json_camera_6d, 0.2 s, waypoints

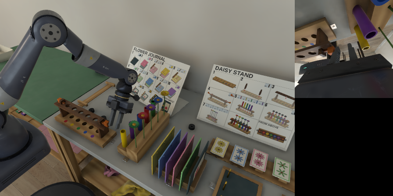R -147 119 855, -28 95 13, 84 31 -46, 27. Base. Camera 727, -2 -80 -60
{"arm": {"position": [-0.147, 0.119, 0.855], "rotation": [0.473, 0.022, 0.881, 0.835, 0.308, -0.456], "gripper": 0.027}, "base": [0.000, 0.000, 0.000]}

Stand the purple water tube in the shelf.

{"arm": {"position": [-0.156, 0.116, 0.859], "rotation": [0.473, 0.022, 0.881, 0.835, 0.308, -0.456], "gripper": 0.027}, "base": [0.000, 0.000, 0.000]}
